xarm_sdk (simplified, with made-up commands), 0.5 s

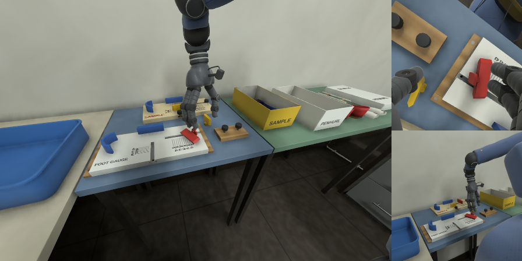R 555 -91 89, -24 -8 -97, -62 78 8, 103, tips 0 -63 177, 15 62 178, -15 62 178. Base. Camera 141 -13 334, 80 -9 -59, -11 -99 0
arm.set_servo_cartesian([555.0, -91.2, 88.6, 175.0, -13.6, -140.0])
arm.set_gripper_position(574)
arm.move_thumb(0.0, -63.5, 177.0)
arm.move_index(15.2, 61.8, 178.3)
arm.move_middle(-15.2, 61.8, 178.3)
base.move(0.0, 0.0, 0.0)

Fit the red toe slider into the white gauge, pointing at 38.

arm.set_servo_cartesian([549.8, -78.6, 93.5, 173.9, -24.0, -114.9])
arm.set_gripper_position(578)
arm.move_thumb(0.0, -64.0, 176.9)
arm.move_index(15.2, 62.5, 178.2)
arm.move_middle(-15.2, 62.5, 178.2)
